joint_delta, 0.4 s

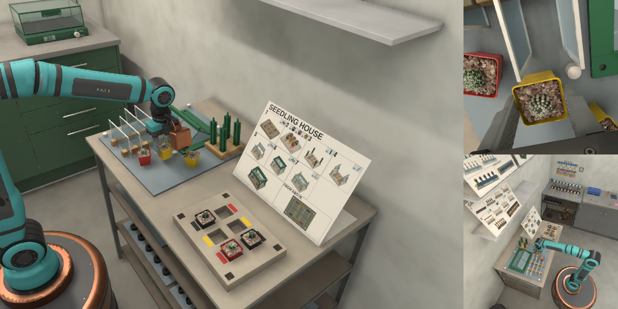R joints 16 -4 113 0 71 79, 583 -146 75, 0 0 -100, 100 -9 0, 49. Base. Camera -60 -1062 865, 60 54 -60, 69 -72 4

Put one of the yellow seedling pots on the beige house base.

R544487423500590456491
